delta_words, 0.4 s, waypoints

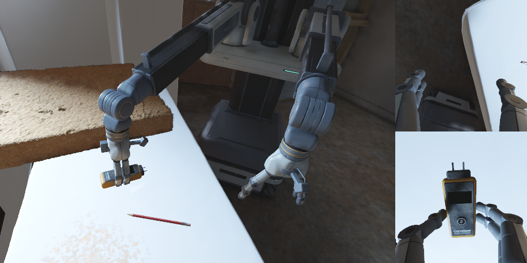R -187 527 469, -6 100 -3, 45 0 -89, 50, tips 0 -33 145, 12 33 147, -12 33 147. L 239 437 354, 0 100 0, -100 0 -3, 126, tips 0 75 145, 12 -74 147, -12 -74 147. Camera 923, 6 58 81, 99 -11 0

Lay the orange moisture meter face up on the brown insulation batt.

R left 2 up 20 away 9 close 16t500517495i500486498m500486498 L right 0
